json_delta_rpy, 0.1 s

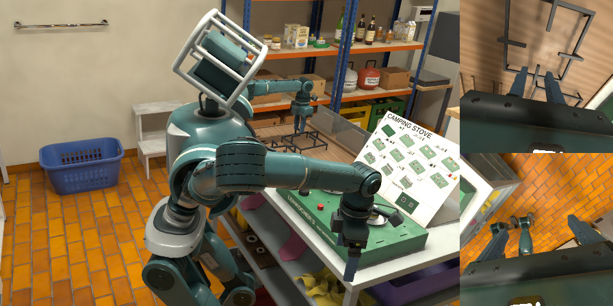R 389 -304 1036, 0 0 -100, 0 -100 0, 110. L 337 699 927, 0 1 -100, 55 -83 0, 32. Base. Camera 180 -1059 1662, -8 89 -45, 99 11 4

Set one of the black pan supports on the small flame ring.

{"left": {"position": {"x": -0.1, "y": -1.0, "z": -8.0}, "grip": 0.20}}
